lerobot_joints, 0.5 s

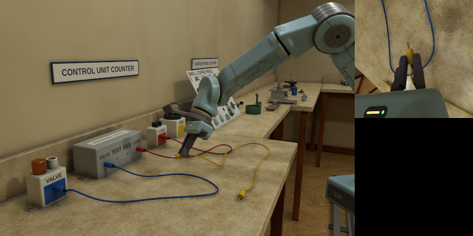R joints -14 42 -40 96 63 54 96, 684 -66 78, 53 24 -82, 9 -97 -22, 12. Torso joints 463. Camera 867 686 336, -21 -95 -21, -98 22 0
{"j1.pos": -14.0, "j2.pos": 41.5, "j3.pos": -40.1, "j4.pos": 96.3, "j5.pos": 63.0, "j6.pos": 53.5, "j7.pos": 95.9, "grip.pos": 17, "t1.pos": 462.5}

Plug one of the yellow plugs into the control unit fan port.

{"j1.pos": -12.6, "j2.pos": 47.7, "j3.pos": -44.9, "j4.pos": 89.5, "j5.pos": 68.8, "j6.pos": 51.4, "j7.pos": 114.7, "grip.pos": 0, "t1.pos": 462.5}
